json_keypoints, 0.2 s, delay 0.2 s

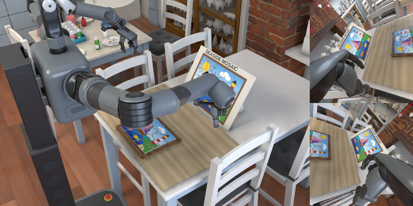R 522 -363 1015, -1 0 -100, 62 79 0, 30, tips 17 15 108, 27 78 109, 6 43 75, -13 40 66. L 475 352 1018, 0 0 -100, -71 70 0, 30, tips 16 -15 124, 26 -78 125, 6 -44 75, -13 -40 66. Base. Camera -150 -1223 1903, 35 73 -59, 88 -47 -6
{"right": {"points": [522.7, -363.5, 1135.5, 506.6, -382.7, 1015.5, 537.3, -343.4, 1015.4], "thumb": [16.9, 14.6, 108.0], "index": [26.9, 78.4, 108.7], "middle": [5.6, 43.5, 74.6], "ring": [-13.1, 40.0, 66.2]}, "left": {"points": [475.7, 351.7, 1137.8, 457.4, 369.3, 1017.9, 492.7, 334.3, 1017.7], "thumb": [16.3, -14.7, 123.7], "index": [26.4, -78.1, 125.2], "middle": [5.6, -43.7, 74.9], "ring": [-13.1, -40.3, 66.2]}, "base": [0.0, 0.0, 0.000]}

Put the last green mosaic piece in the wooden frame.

{"done": true}
